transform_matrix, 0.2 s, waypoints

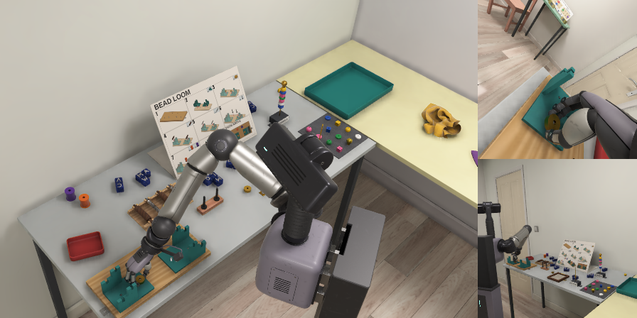R 470 68 837, -1 0 -100, 54 84 0, 18, tips 6 23 104, 21 52 105, 5 54 105, -8 34 53. Base. Camera -49 847 2210, 22 -70 -68, -93 -35 7
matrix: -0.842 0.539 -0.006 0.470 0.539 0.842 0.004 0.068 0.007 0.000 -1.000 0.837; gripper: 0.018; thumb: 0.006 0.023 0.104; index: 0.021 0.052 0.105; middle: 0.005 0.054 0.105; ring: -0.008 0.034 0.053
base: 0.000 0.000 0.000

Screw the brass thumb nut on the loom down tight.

matrix: -0.288 0.958 -0.004 0.473 0.958 0.288 0.002 0.067 0.003 -0.003 -1.000 0.839; gripper: 0.001; thumb: 0.019 0.050 0.093; index: 0.018 0.040 0.101; middle: 0.005 0.041 0.099; ring: -0.008 0.034 0.050
base: 0.001 0.000 0.001
